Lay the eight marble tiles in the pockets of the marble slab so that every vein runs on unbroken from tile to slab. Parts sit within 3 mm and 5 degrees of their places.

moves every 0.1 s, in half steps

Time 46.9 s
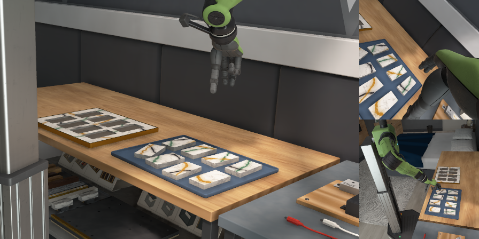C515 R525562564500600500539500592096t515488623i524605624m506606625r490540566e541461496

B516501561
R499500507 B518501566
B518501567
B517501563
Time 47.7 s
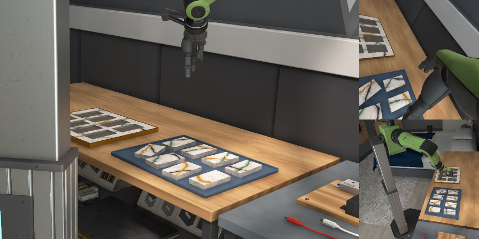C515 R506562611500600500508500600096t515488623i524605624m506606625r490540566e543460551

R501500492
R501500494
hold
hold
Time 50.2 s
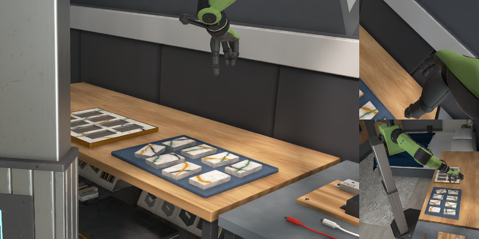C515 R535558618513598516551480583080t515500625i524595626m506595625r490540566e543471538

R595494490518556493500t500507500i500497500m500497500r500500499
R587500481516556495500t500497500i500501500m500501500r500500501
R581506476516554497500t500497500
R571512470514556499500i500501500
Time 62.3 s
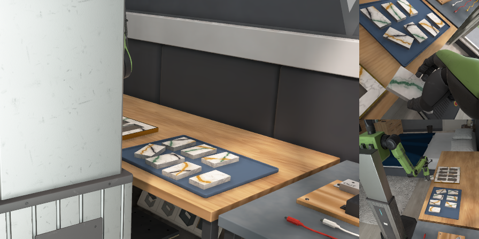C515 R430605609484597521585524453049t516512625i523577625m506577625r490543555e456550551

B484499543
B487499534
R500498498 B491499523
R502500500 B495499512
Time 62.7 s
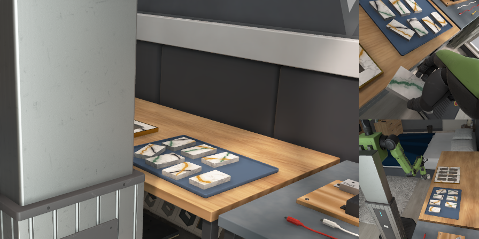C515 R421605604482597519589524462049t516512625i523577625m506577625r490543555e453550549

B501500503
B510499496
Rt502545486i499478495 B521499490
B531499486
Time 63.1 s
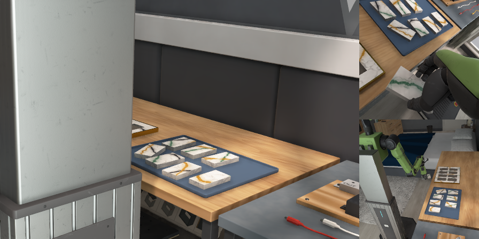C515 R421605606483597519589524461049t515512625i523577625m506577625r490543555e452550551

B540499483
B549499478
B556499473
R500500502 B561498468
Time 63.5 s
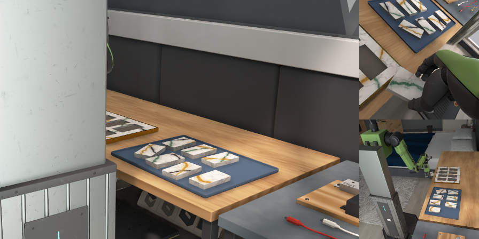C515 R415605622484597521586524455049t514513624i524577625m506577625r490543555e443550565

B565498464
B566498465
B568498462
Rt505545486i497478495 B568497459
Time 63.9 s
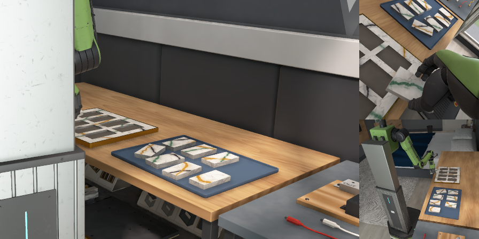C515 R412605644487597522580524445049t514513624i524577625m506577625r490543555e433550584

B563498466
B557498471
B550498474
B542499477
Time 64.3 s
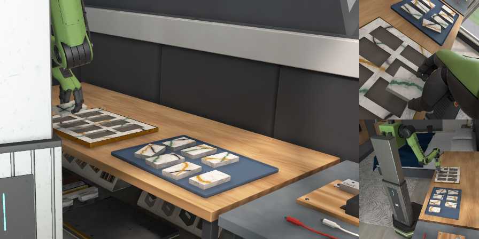C515 R410606663489597523575523439049t515513624i523577625m506577625r490543555e425550602

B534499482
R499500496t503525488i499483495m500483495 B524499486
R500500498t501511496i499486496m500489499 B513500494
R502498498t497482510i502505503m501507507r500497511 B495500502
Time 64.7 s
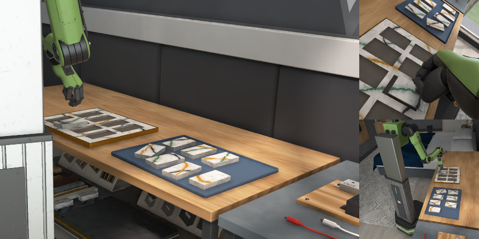C515 R410606674490597523572523435000t518551615i523557622m506551619r490543555e422550611

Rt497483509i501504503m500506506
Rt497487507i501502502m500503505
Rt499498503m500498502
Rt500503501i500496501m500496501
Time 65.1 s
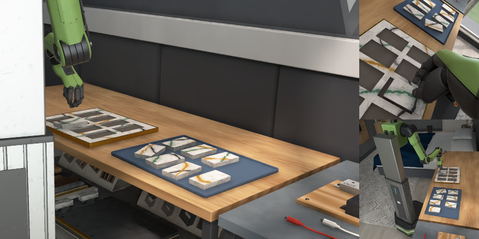C515 R411605670489596524572524435006t515536624i524560625m506555625r490540566e423550609

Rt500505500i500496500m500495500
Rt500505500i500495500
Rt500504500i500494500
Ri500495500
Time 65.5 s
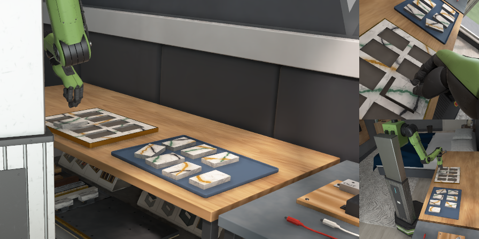C515 R411605671490597524572524435000t515541625i524555626m506551626r490540566e423550609

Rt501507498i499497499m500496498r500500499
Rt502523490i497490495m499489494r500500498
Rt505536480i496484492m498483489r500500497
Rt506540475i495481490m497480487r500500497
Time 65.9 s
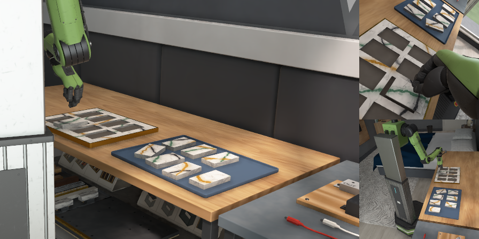C515 R411605671490597524572524435000t515545624i522552625m507550625r490540565e423550609

Rt506538476i497481490m497482488r500500497
Rt506536476i499481490r500500497
R507502503502496500500t504532478i497484491m497486490
R532510509506486499500t501511492i500500498m498502498r500500501
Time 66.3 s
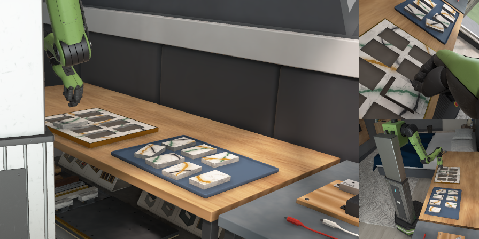C515 R411605671489596524573524436000t516548622i522553625m507548624r490540561e424550609

R558512520512474498500t498474502i503520502m500527503r500500504
R575498541519460495500t498457502i504533502m500540504r500500505
R583486554525452492500t498455503i502528502m499535503
R584484548523448490500i501520499m499520499
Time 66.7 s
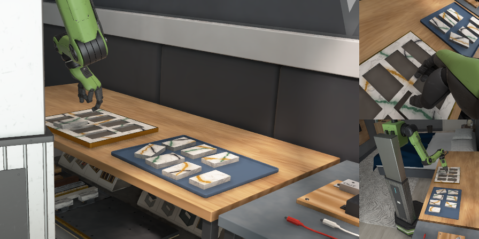C515 R426605680485593533588528462055t514513625i524583627m506584628r490540566e437547606

R580488533518446485500t500491499
R573492517512446484500i500504499m500502499
R570496506508444483500t501501500
R563500499503444481500i499499499m501499499
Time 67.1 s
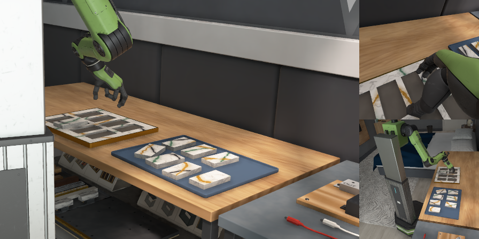C515 R442604685481592534598519503071t514504624i524590626m505590626r490540566e455541600

R555502492501444482500
R550504484499446482500m501499500
R543506477497446482500
R538508470493446483500t500501501i500499500
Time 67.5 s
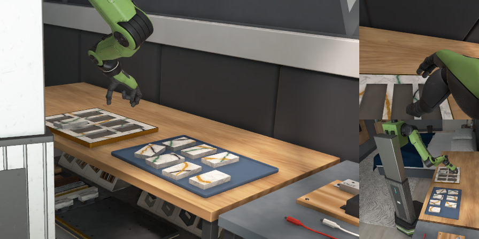C515 R453605681481595525590506543070t515504624i524589625m506589626r490540566e468532595

R533510465493446483500
R529512461492444485500
R524512456490444485500
R521510450490446485500
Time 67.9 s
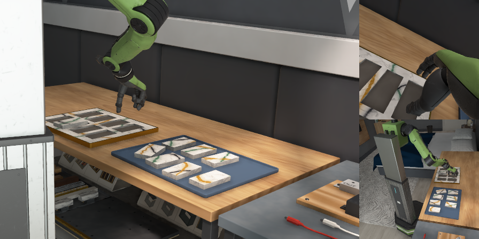C515 R459608672486598512564500576068t515505625i524588625m506589626r490540566e478521590

R516510447490446487500
R514510443488444490500
R513510437488444490500
R510506434489444492500
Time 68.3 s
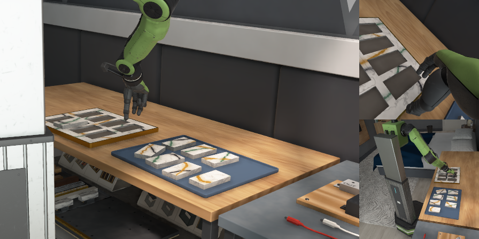C515 R463610660492600499528503596068t515505625i524588625m506589626r490540566e485511588

R508502432489444494500
R504498433490444498500
R500494435490444500500
R496490444492448499500
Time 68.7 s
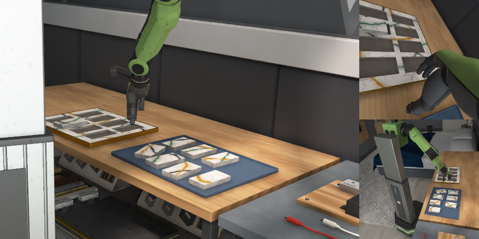C515 R464610645498599490485510598068t515505625i524588625m506589626r490540566e490501588

R493488456494458501500
R494490471494472503500
R495492482496482503500
R499496492498492500500
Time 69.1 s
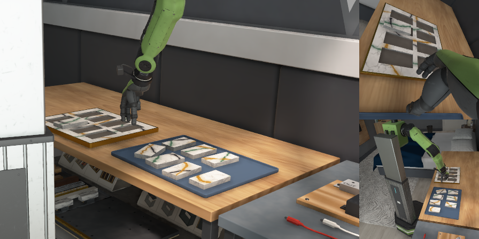C515 R463608638500599486462513592068t515505625i524588625m506589626r490540566e492495591

hold
hold
hold
B501500505
B504500518
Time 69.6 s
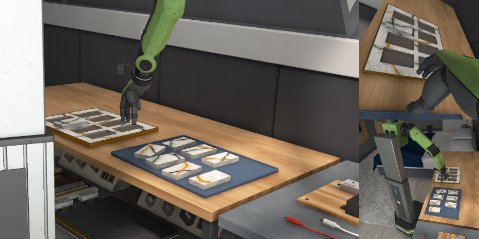C515 R463608638501599486461513591068t515505625i524588625m506589626r490540566e492494592

R498500500 B509500535
B512501549
R495498507 B515501560
B516501567
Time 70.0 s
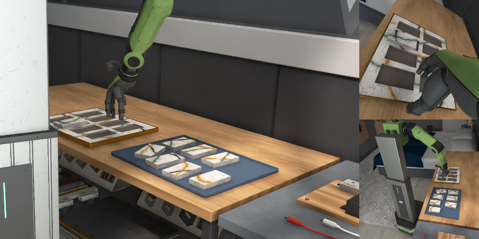C515 R447608653502599486449513585068t515505625i524588625m506589626r490540566e483494611

B517501569
B516501568
B515501562
B513501552
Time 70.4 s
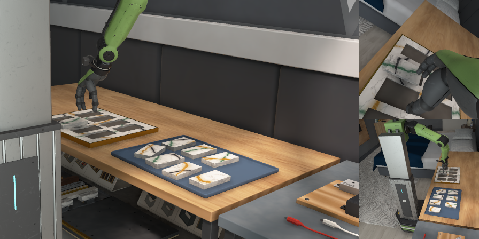C515 R422608670505599487433514573068t515505625i524588625m506589626r490540566e465494636

R500500498 B510500539
B506500523
R503500497 B502500509
R505500497
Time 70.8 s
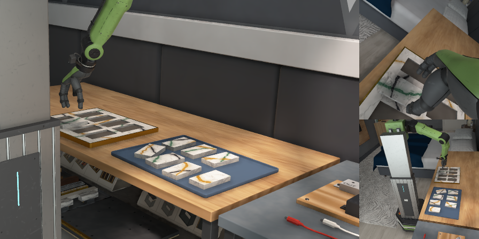C515 R410608676507599487428514568068t515505625i524588625m506589626r490540566e457494646

hold
hold
hold
hold
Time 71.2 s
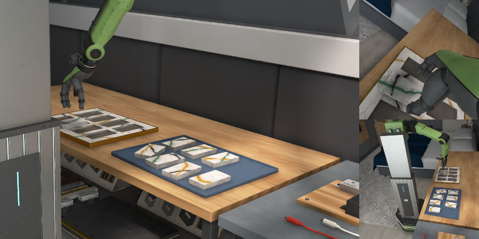C515 R411608676506599487428514568068t515505625i524588625m506589626r490540566e457494645

hold
R501500498
hold
hold
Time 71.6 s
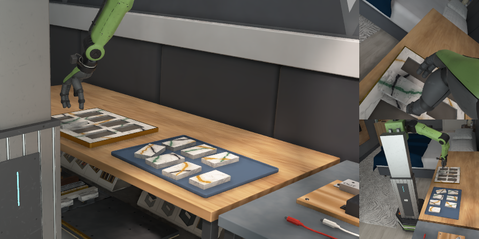C515 R411608675506599487428513568068t515505625i524588625m506589626r490540566e457494645

R497512495505500504500
R494524490509500505500
R493534488512500508500
R493538488512500508500
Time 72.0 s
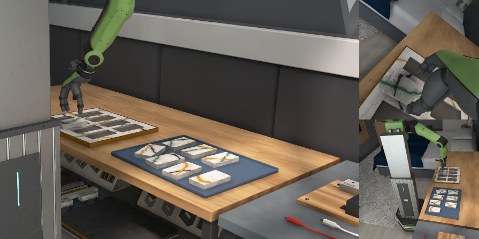C515 R410612674503600493427507568068t515505625i524588625m506589626r490540566e458502637

R494536492511500505500
R495530496510500503500
R498526499506500502500
R501520498504500501500
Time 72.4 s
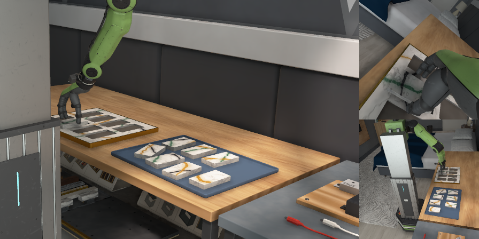C515 R409619673500600500427500569068t515505625i524588625m506589626r490540566e456511628

R501510498502500501500
hold
hold
Rt500502499i500495500m500496499
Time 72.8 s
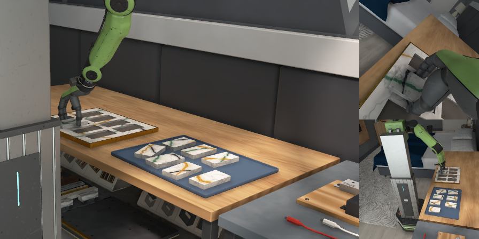C515 R409621673500600501427499569068t515505625i524588625m506589626r490540566e455513626

Rm500495499
Rt500503500i500494500m500495500
Rt500505500i500495500m500495500
Rt500506500i500495500m500495500
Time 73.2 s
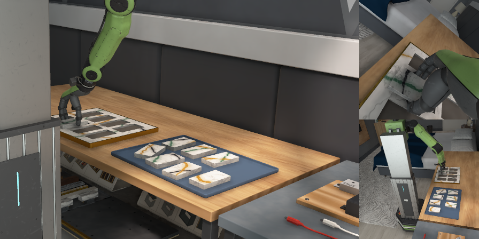C515 R409621673500600501427499569059t515509624i524582625m506583625r490540566e455513626

Ri500499500m500495500
Rt500505500i500501500m500495500
Rt501507500i499496500m500497500
Rt502525496i499487498m500489497r500501498
Rt503539489i498479496m500481494r500500497
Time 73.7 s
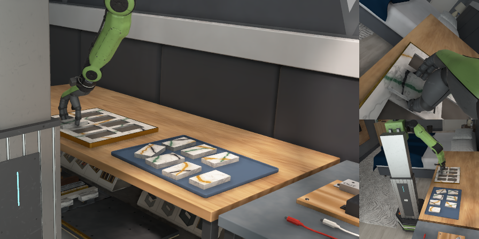C515 R409621673500600501427499569051t515514624i524579625m506580625r490540565e455513626

Rt504543486i498478495m499479493
R500496500499500504500t504544485i498476495m499477493r500500497
R499490502496502507500r500500497
R500486506496502507500
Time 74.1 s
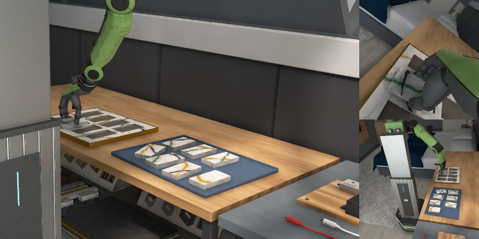C515 R409619673496600499428498569041t515520624i523575625m506576624r490540561e456512627

R501486511496502507500r500500497
R502492515498502506500t505543483i498477494m500478493
R501496517501500504500r500501497
R499498510m499479494
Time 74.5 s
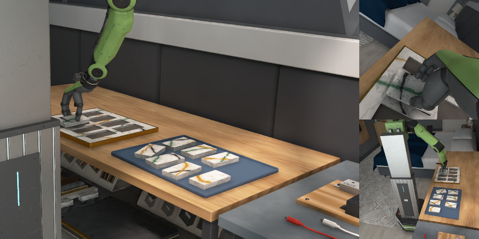C515 R410618676493600498428496570040t513518624i524573625m507574624r490541558e456510630

R497498503i498480495m498480494r500501498
hold
hold
R495504503500506500500t508544483r500501499
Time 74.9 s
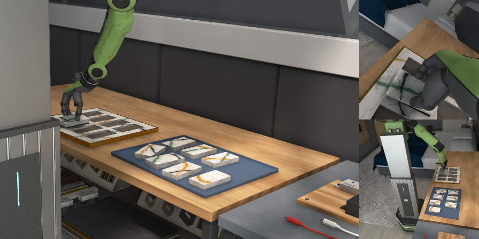C515 R409618677493600498429496570040t513518624i524573625m506574625r490542557e456510630

R493508504500510500500
R493510502502506501500
R498512499
R501508498
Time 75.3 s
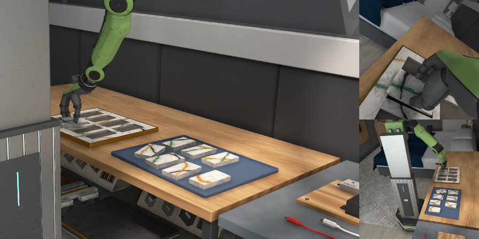C515 R408620677492600499431495573040t514518624i524573625m506574625r490542556e455513628

R505508497
R509508498
R513508497
R517508499
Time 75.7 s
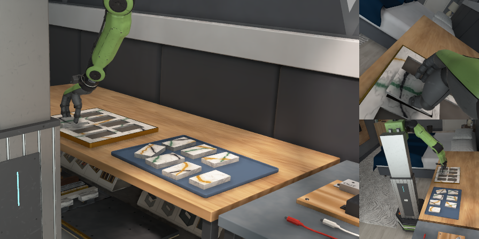C515 R409620677492600499431496572040t515518624i524573625m506574625r490542556e455513629

R518508501
R514508502
hold
R511510499
R509510498
R509510496501502498500
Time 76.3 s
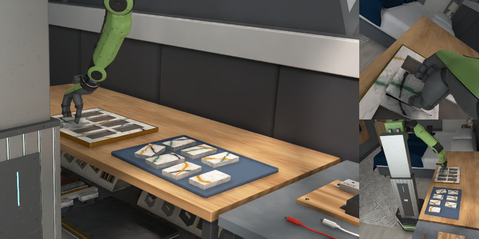C515 R410620677492600499431495572041t516518624i524574625m506574625r490542556e455513629

hold
hold
R510512494505496497500
R510514493506492493500
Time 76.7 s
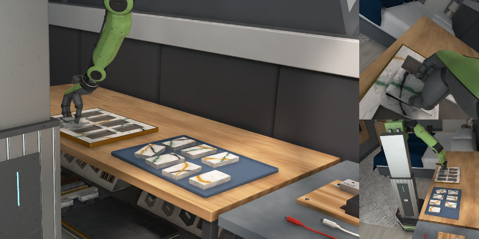C515 R410620677493600499430496571041t516518624i524574625m506574625r490542556e455513629

R514514494t504543483i497477494m500479492r500501500
R519514499
R520514502502500501500
R520516502
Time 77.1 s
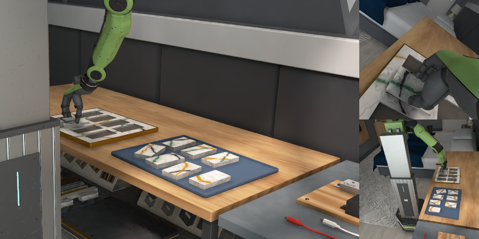C515 R410620677494600501428496570041t517519624i524575625m507575625r490543556e455513629

hold
R518518501
hold
hold
R514520502504500495500
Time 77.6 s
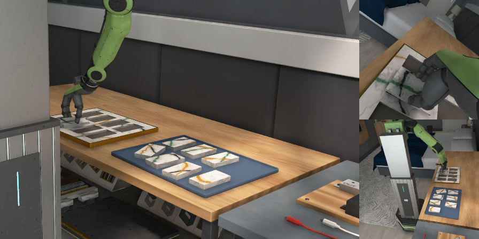C515 R410620677494600501428495570041t517519624i524575626m507575625r490543556e455513628

R514520502507498491500
R517520505
R523520508
R524520509
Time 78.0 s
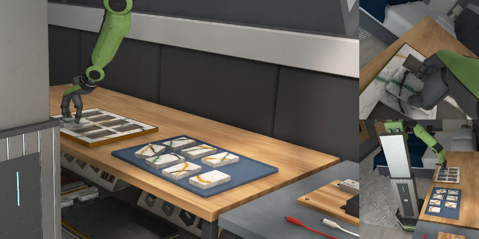C515 R410620677497600502427496569041t518519624i524575626m507575625r490543556e455513629

R523520508
R518522503
R518518501
R518520501
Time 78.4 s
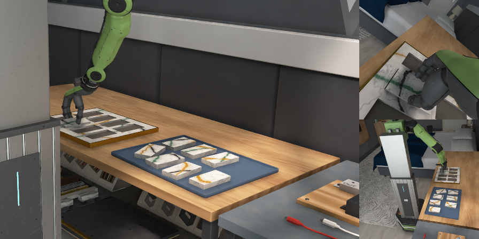C515 R411620677497600503427496568041t518519624i524575626m507575625r490543556e455513628

hold
hold
R519518499t501523495i499488498m499488497
R518516497t501500500i500499500m500499500
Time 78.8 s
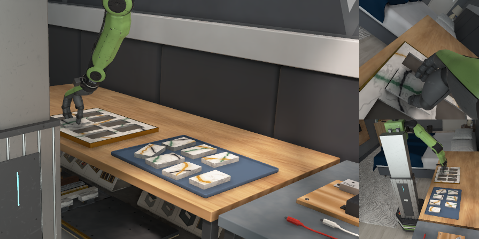C515 R411621677497600503427496568041t518519624i524576626m507576625r490543556e455513628

R518514495500500500500t500498500i500501500m500501500
R514510496t500496500i499501500m500501500
R507508498t500494500i499501499m500501499
R502506501t499486500i499504499m500504499r500499502
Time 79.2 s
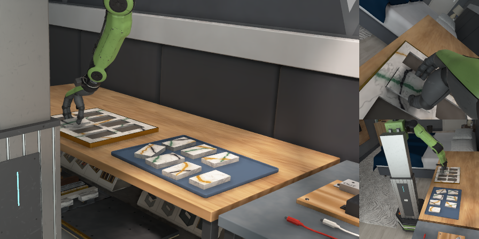C515 R412621677497600502427497568045t518520623i524581626m507580626r490543556e455513628

R498502501t498481500i499510499m499510499r500498506
R498494501498500499500t497481501i500509500r500497507
R498470501492500500500t497491500i500502500m499503500r500498507
R498450506485502496500t499502500i500497500m500497500
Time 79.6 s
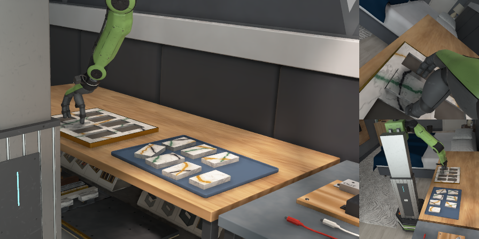C515 R411618677498600500427499569072t515502624i524589625m506589625r490540563e456510631

R498452516484516491500t500506500r500500503
R494464528486530490500
R493482542494544492500
R490498549504554495500
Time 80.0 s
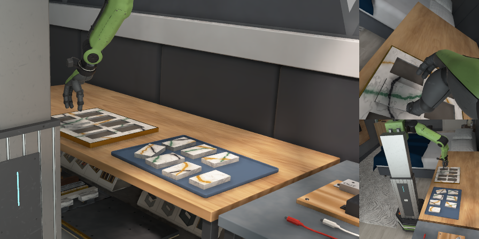C515 R410610683503599490443510582063t515507624i524586625m507586625r490540566e456500642

R488502551507560496500
R488502549509560498500t500501500
R492500543509558498500
R494500536509558498500
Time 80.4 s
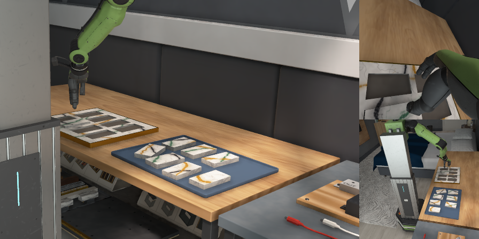C515 R409610693501600494484506599063t515508624i524586625m507586625r490540566e453508639

R496500528506560500500
R501500519506558502500
R504500509506558500500
R503502503504560499500
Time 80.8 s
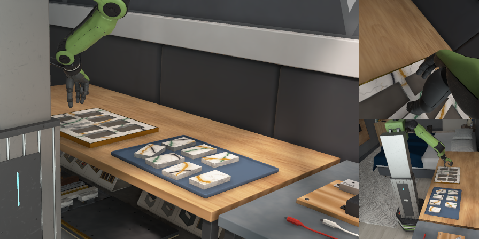C515 R409611697499600499529501596062t515508624i524586625m507586625r490540566e448518636

R502502494504560499500
R501500488504558499500
R497498482504558499500
R492498477504558499500
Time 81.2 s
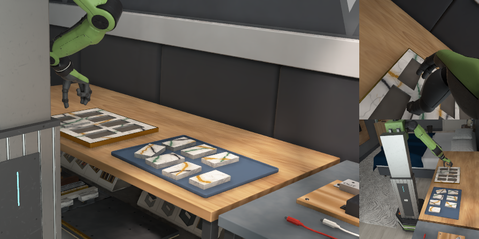C515 R409611695499600503568499574062t515508624i524586625m507586625r490540566e442527633

R488496470503560497500
R485496465503558497500
R482492462502554494500
R479490463502550494500
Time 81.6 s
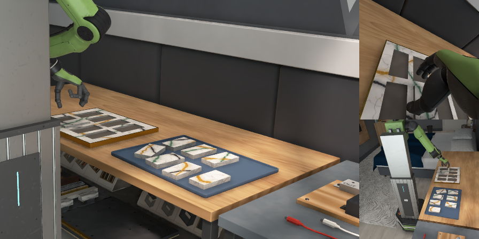C515 R406610689502600505590496543062t515508624i524586625m507586625r490540566e433535631

R480490474501538496500
R488492484501522496500
R494496492501510498500
hold
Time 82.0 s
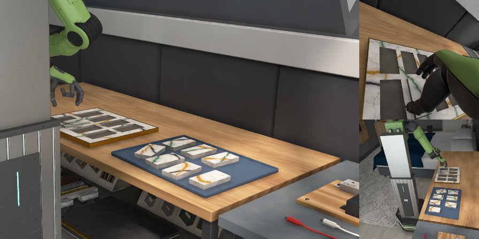C515 R403608684506600505598493519062t515508624i524586625m507585625r490540566e427539630

hold
hold
B500500498
B500500492
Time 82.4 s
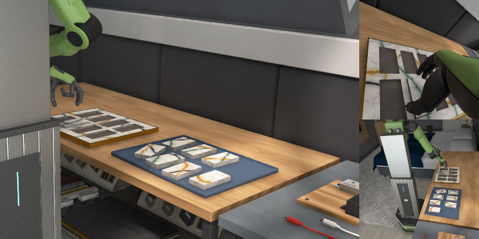C515 R403608684506600505598493519062t515508624i524586625m507585625r490540566e427539630

B500500482
B500500472
R502500499 B500500462
B500500454
